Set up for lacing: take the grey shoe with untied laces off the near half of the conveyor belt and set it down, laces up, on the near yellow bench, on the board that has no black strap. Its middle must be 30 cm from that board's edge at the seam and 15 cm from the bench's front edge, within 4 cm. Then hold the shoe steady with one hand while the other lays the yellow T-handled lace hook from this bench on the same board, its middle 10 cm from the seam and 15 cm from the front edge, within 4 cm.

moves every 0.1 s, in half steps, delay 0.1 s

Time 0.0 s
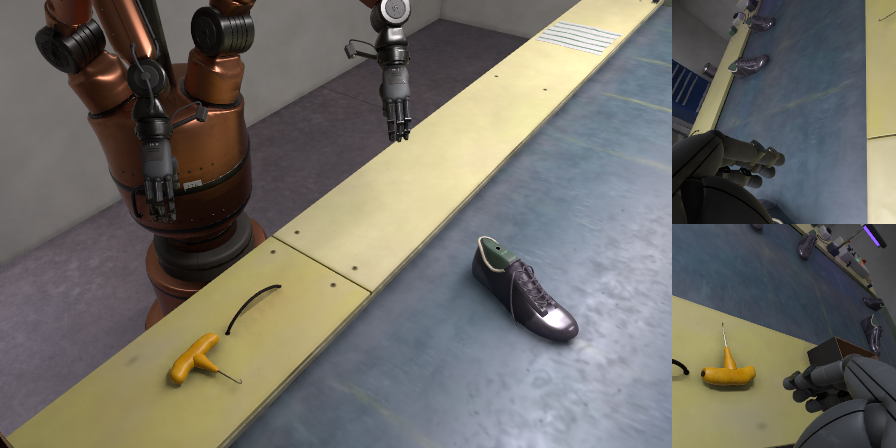C540 R423648448500600500511500401081t513490603i518589604m503590605r489590602e385547516 L528637495500600500490500599080t513510603i518411604m503411605r489410602e478543551

hold
R499500493500496500500 L505500498499494502500
R500500482500492500500 L513500495500484504500
R500502471498486499500 L522498491501474507500
R502502463498480499500 L528498487502464510500
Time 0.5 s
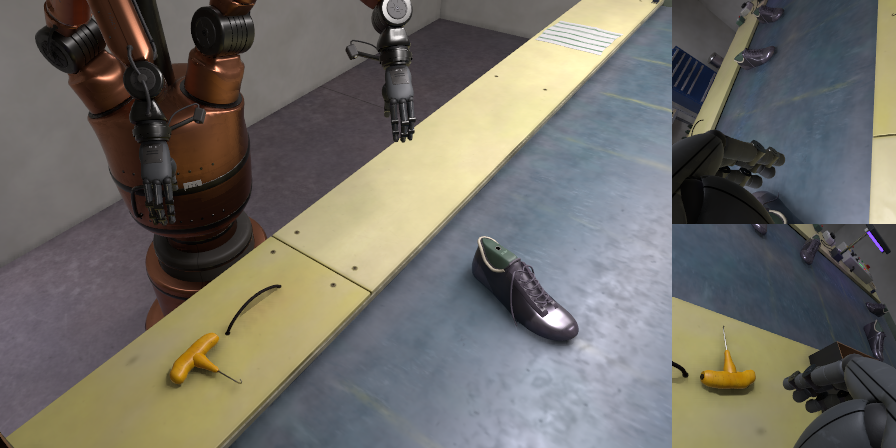C540 R423648445500600499517499401081t513490603i518589604m503590605r489590602e384548514 L530637494497600500479499598080t513510603i518411604m503411605r489410602e478544550

R504504455498476499500 L536500486501456512500
R504504446497474496500 L541498484498450513500
R503506439497470496500 L544498483498448513500
R503506435496466498500 L543498485499448511500
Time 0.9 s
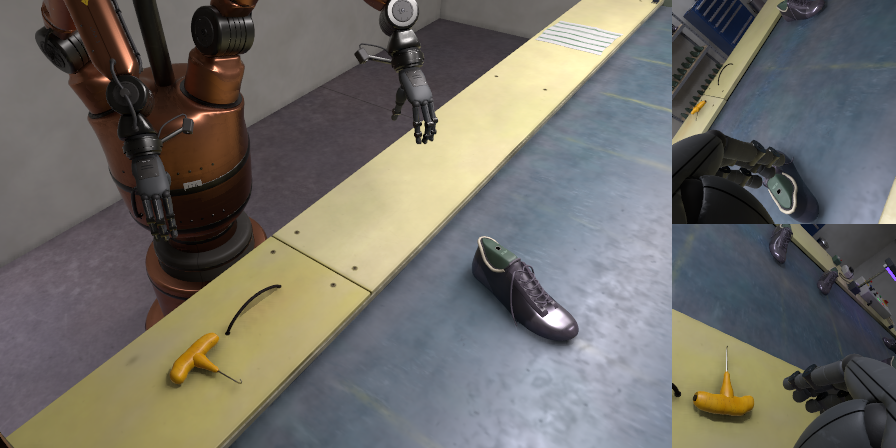C540 R424649433502600498536498407081t513490603i518589604m503590605r489590602e377553503 L539637490487599497446495584080t513510603i518411604m503411605r489410602e480546545

R503506433496466498500 L543500485498446508500
R503506433496466498500 L543500485497446505500
R502504432496464498500 L545500486496446503500
R502504432496464498500 L545498484495446502500
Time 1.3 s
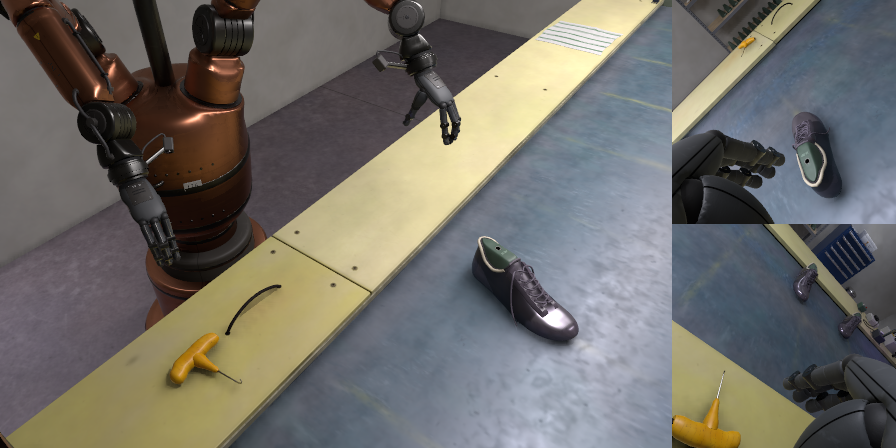C540 R425651419503600496559495420081t513490603i518589604m503590605r489590602e359566484 L548637487485598490417493556080t513510603i518411604m503411605r489410602e480548537

R503502435497466496500 L545498484492446498500
R504502440497470496500 L545500484492446494500
R503502448496472498500 L544502483491448491500
R504504455496476498500 L545504480488448488500
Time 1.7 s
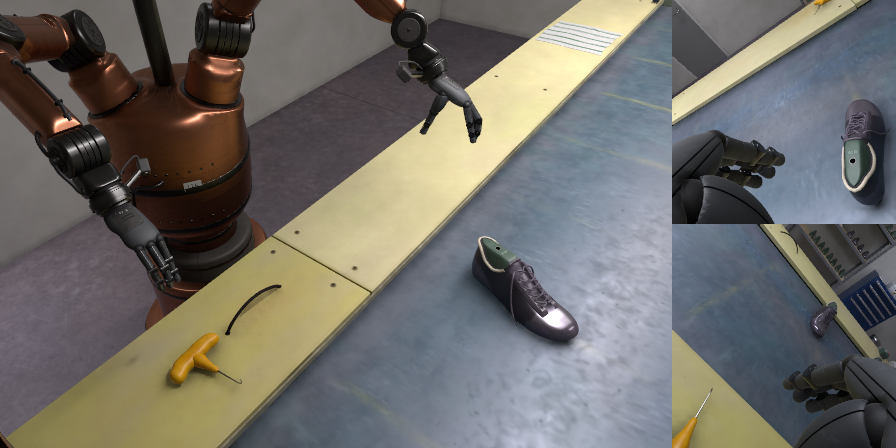C540 R425651405506600496576493435081t513490603i518589604m503590605r489590602e350586474 L559637483494598480402498519080t513510603i518411604m503411605r489410602e476552523

R503504461498480499500 L544506477484450483500
R502502468498482499500 L541510475481452480500
R501502476498486499500 L536512471479456479500
R502500483498490499500 L532516466476458475500
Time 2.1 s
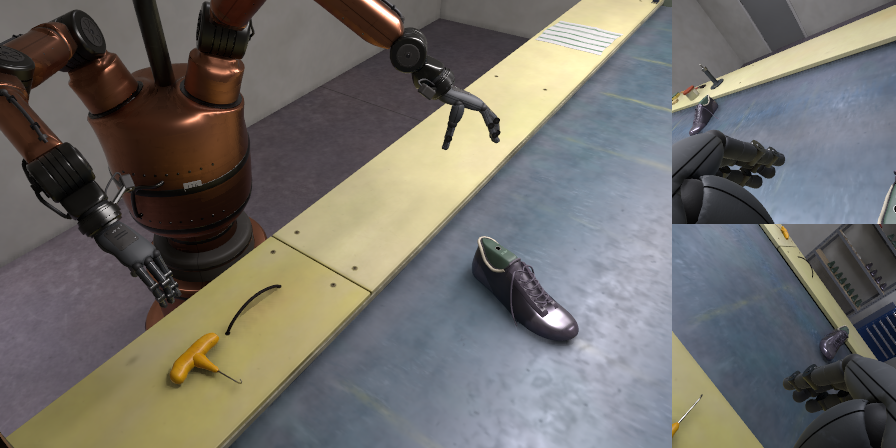C540 R426652398507600496583492446081t513490603i518589604m503590605r489590602e353598471 L568639477516594469402511483080t513510603i518411604m503410605r489410602e470563506

R503500490498494499500 L524518463473462474500
L519518460471468473500
L515516465475474474500
L508514469479478479500
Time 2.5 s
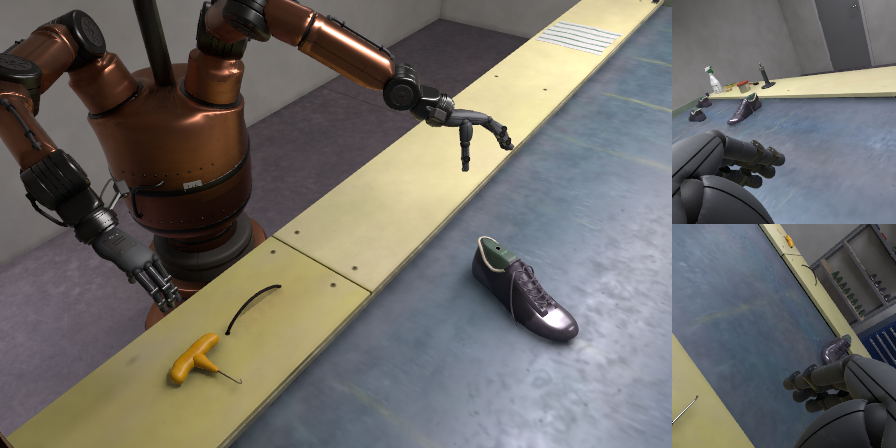C540 R426652397508600495585491448081t513490603i518589604m503590605r489590602e355600471 L574642468542581459413523456080t513510603i518411604m503410605r489410602e463581490

L505510476484484483500
L502506481486490487500
L503502490492494494500
L500502496496498498500
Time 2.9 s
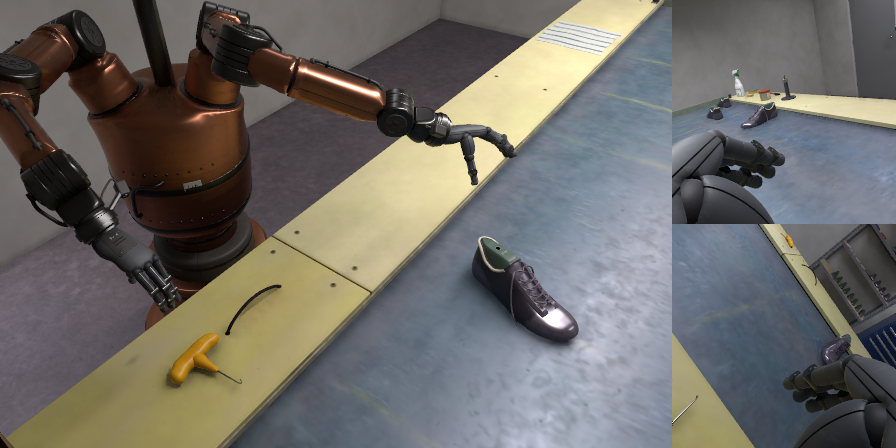C540 R426652397508600495585491448081t513490603i518589604m503590605r489590602e355600471 L575644463553572455420526446080t513510603i518411604m503410605r489410602e457596484

hold
hold
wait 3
L500498504
hold
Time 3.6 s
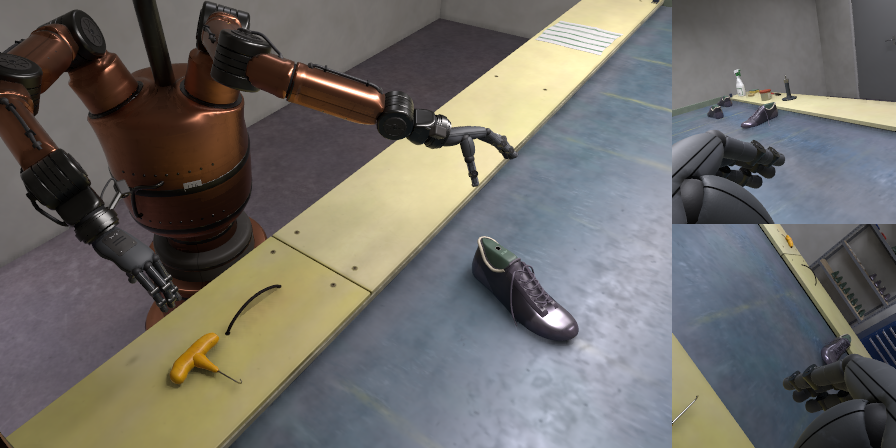C540 R426652397508600495585491448081t513490603i518589604m503590605r489590602e355600471 L575644463553572455420526446080t513510603i518411604m503410605r489410602e457596484

R500498500
hold
hold
R499504502 L500504500
R499514502e500518500 L500514500e496520498
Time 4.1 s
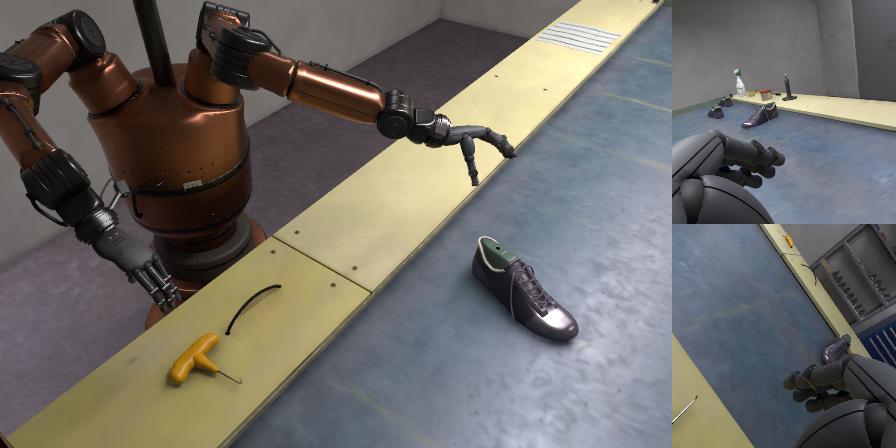C540 R426652396508600495585491448081t513490603i518589604m503590605r489590602e355600471 L575644463553572455420526446080t513510603i518411604m503410605r489410602e457596484

R500528500e502532501 L500526500e496534498
R500540500e502544501 L498540499e498544499
R500546500e500546500 L500548500e500546500
R499558502e501554498 L499558502e503554499
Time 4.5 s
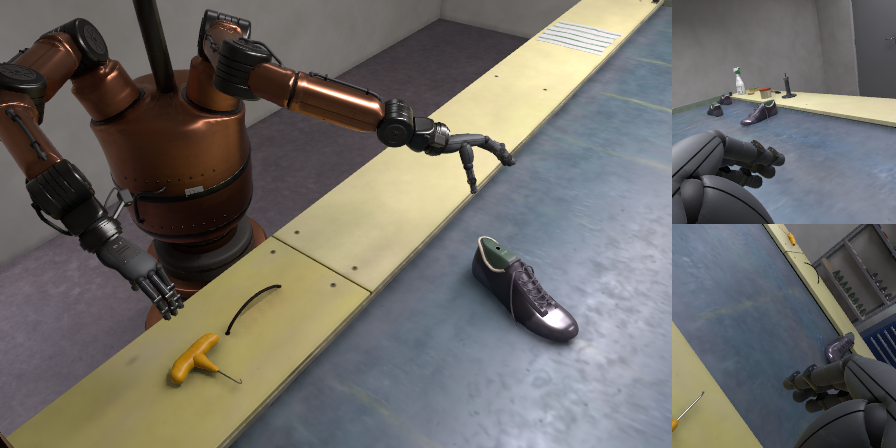C540 R426660396507600495585491448081t513490603i518589604m503590605r489590602e355609471 L575651463553572455420526446080t513510603i518411604m503410605r489410602e457605484

R500554500e501550498 L499554502e501550498
R500538500e500540500 L500540500e500540500
R500534500e500538500 L500536500e500538500
R499536502e500538500 L499536502e500538500
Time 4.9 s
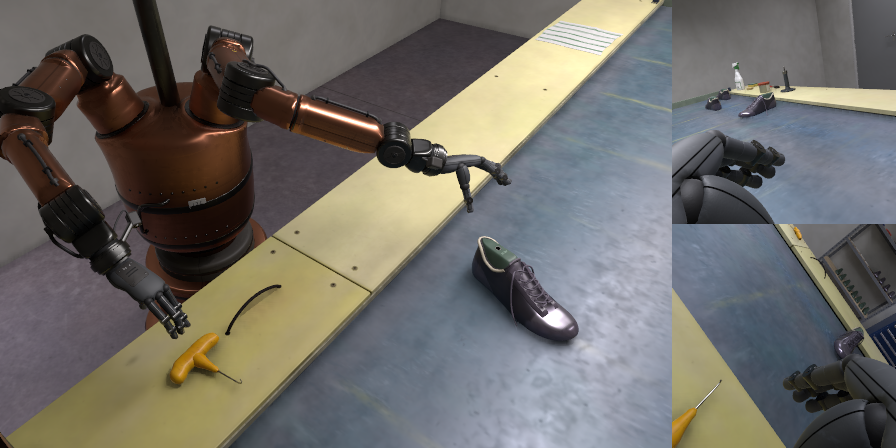C540 R426670396508600495585491448081t513490603i518589604m503590605r489590602e355618471 L575662463553572455420526446080t513510603i518411604m503410605r489410602e457615484

R497540501e500540500 L499538502e500540500
R499542502e500544500 L500542500e500542500
R500542500e502544501 L500542500e500544500
R500542500e502544501 L499542502e500544500
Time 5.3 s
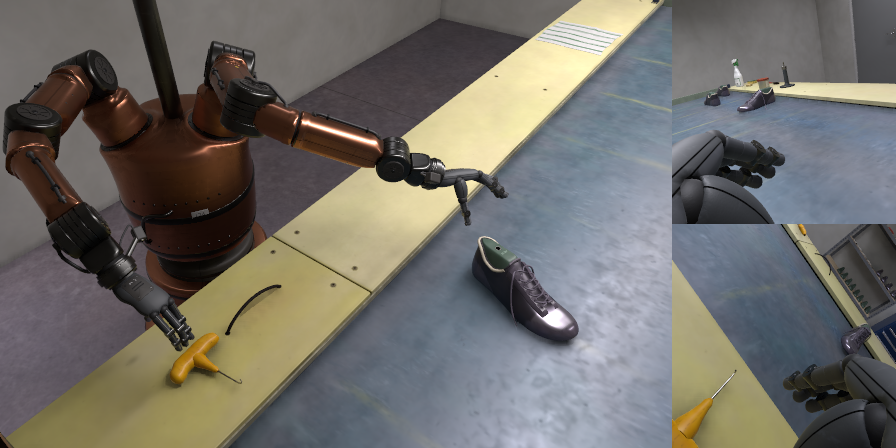C540 R426679397508600495585491448081t513490603i518589604m503590605r489590602e355628471 L575671463553572455420526446080t513510603i518411604m503410605r489410602e457624484

R500534500e500542500 L499536502e498540499
R499524502e500532500 L500524500e498532499
R499510502 L500510500e502514501
Le502500501
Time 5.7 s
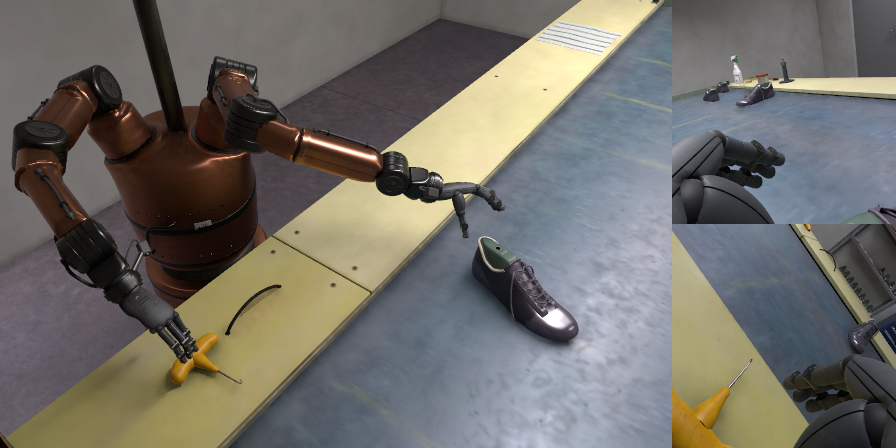C540 R426686396507600495585491448081t513490603i518589604m503590605r489590602e355634471 L575678463553572455420526446080t513510603i518411604m503410605r489410602e457630484

hold
hold
hold
R500500500 L510512494
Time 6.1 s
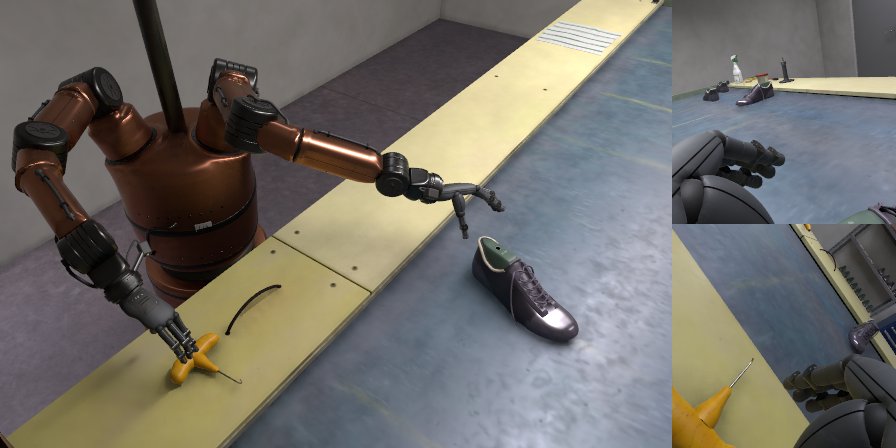C540 R426686397508600495585491448081t513490603i518589604m503590605r489590602e355634471 L575678463553572455420526446080t513510603i518411604m503410605r489410602e457630484

L521526484
L534542474
L542552469498502499500
L543558465498504499500
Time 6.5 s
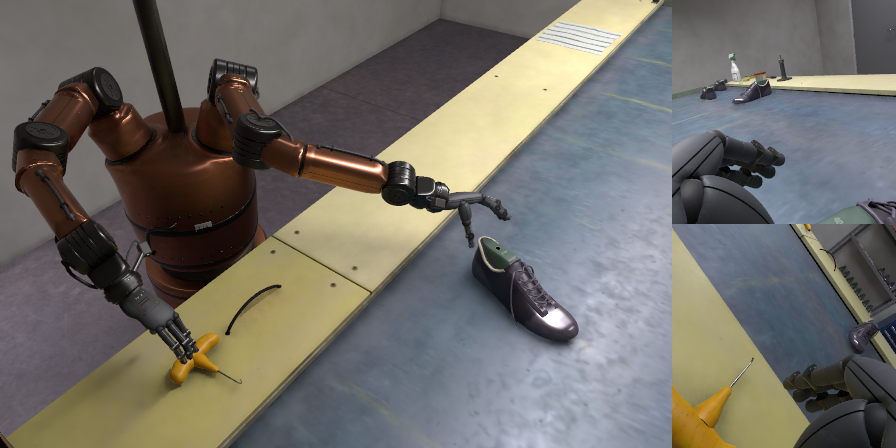C540 R426686396508600495585491448081t513490603i518589604m503590605r489590602e355634471 L580685459553572455420526446080t513510603i518411604m503410605r489410602e462647484

L543558465
L537554469500502500500
L528546474
L518532480498502499500
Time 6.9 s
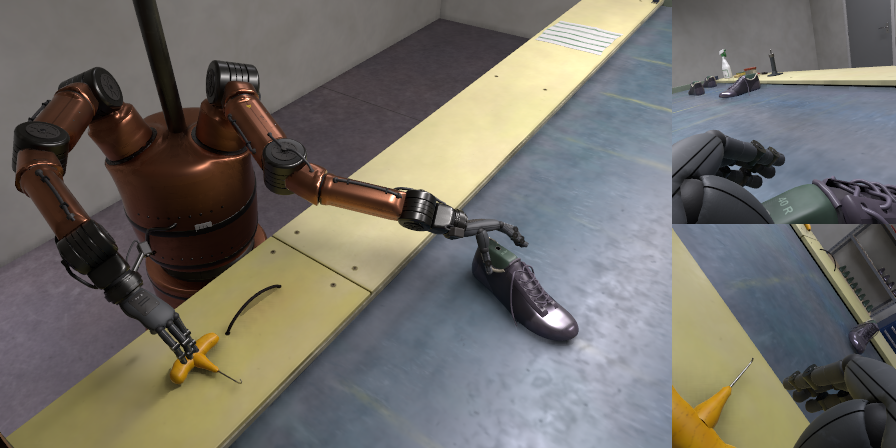C540 R426686396508600495585491448081t513490603i518589604m503590605r489590602e355634471 L589697452553572455419526447080t513510603i518411604m503410605r489410602e475663493

L512522488
L507512495
hold
L501504498
